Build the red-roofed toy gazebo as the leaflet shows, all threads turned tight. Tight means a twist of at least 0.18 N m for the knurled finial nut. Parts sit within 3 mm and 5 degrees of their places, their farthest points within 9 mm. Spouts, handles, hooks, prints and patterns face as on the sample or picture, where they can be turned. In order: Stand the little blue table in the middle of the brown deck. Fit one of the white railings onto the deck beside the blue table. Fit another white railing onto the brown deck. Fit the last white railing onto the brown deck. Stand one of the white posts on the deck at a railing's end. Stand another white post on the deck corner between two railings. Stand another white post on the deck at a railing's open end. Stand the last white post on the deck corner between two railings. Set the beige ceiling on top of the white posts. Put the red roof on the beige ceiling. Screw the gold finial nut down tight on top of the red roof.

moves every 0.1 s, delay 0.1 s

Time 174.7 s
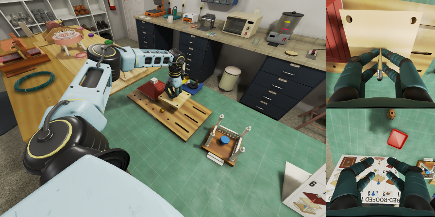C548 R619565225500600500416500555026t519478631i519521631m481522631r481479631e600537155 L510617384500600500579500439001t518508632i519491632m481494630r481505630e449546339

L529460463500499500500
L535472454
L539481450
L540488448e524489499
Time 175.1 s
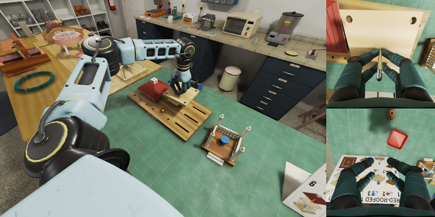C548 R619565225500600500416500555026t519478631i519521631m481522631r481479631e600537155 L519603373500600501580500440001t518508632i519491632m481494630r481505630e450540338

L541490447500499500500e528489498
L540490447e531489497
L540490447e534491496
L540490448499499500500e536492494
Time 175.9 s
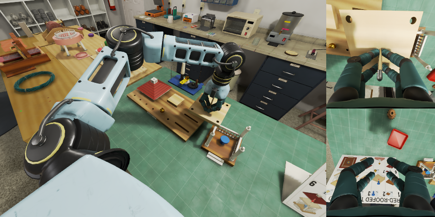C548 R619565225500600500416500555026t519478631i519521631m481522631r481479631e600537155 L547596338499600500581501441001t518508632i519491632m481494630r481505630e471534336

L537491451500499499500
L532496457
L526501466
L515508479
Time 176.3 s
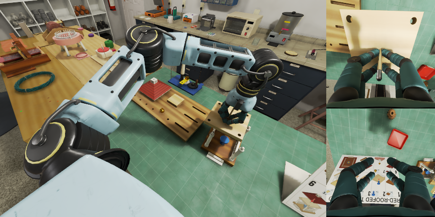C548 R619565225500600500416500555026t519478631i519521631m481522631r481479631e600537155 L561594321499600501582501442001t518508632i519491632m481494630r481505630e485532330

L506512490
L500511497
hold
hold
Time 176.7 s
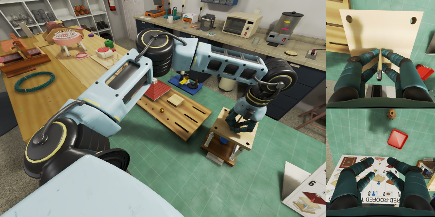C548 R619565225500600500416500555026t519478631i519521631m481522631r481479631e600537156 L565597316500600500582500442001t518508632i519491632m481494630r481505630e490534328

hold
hold
hold
hold
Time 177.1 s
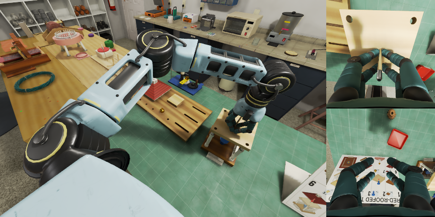C548 R619565225500600500416500555026t519478631i519521631m481522631r481479631e600537155 L565598316500600500582500442001t518508632i519491632m481494630r481505630e490534328

L497499501
hold
hold
L498498500
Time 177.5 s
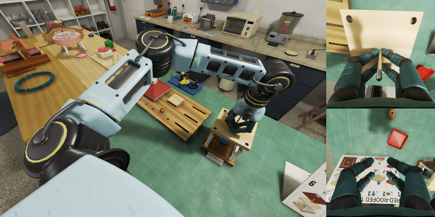C548 R619565225500600500416500555026t519478631i519521631m481522631r481479631e600537155 L565598316500600500582500442001t518508632i519491632m481494630r481505630e490534329

hold
hold
hold
L499505500500498500500
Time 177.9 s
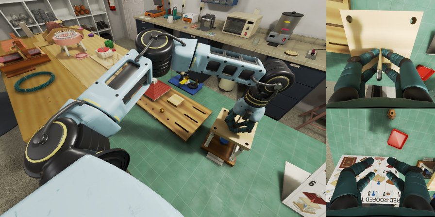C548 R619565225500600500416500555026t519478631i519521631m481522631r481479631e600537155 L565598316500600500582500442001t518508632i519491632m481494630r481505630e489534329

L499510499500497501500
L499512499
L499509500
hold
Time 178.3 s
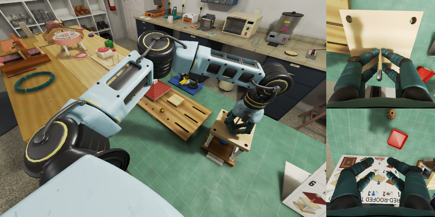C548 R619565225500600500416500555026t519478631i519521631m481522631r481479631e600537155 L565601316499600500583501444001t518508632i519491632m481494630r481505630e490535328

L498501500
hold
hold
L498502500
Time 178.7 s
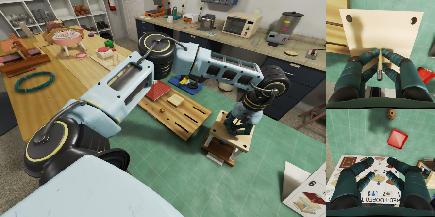C548 R619565225500600500416500555026t519478631i519521631m481522631r481479631e600537155 L565602316499600500583501444001t518508632i519491632m481494630r481505630e491536328

L498504500
L498506500
L498505500
hold
